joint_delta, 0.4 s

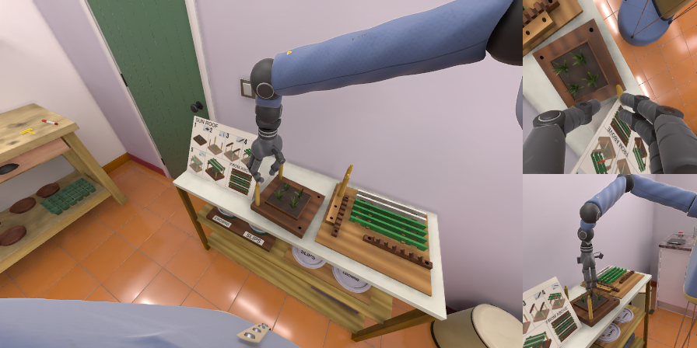R joints 111 -5 -107 100 -67 16 52, 606 265 224, 1 2 -100, -80 60 0, 30, tips 0 -27 176, 15 26 178, -15 26 178. Torso joints 748. Base. Camera 129 38 747, 63 33 -71, 46 -89 0

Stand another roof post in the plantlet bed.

R510569468506505515417499t500500500i500500500m500501500 B500500500
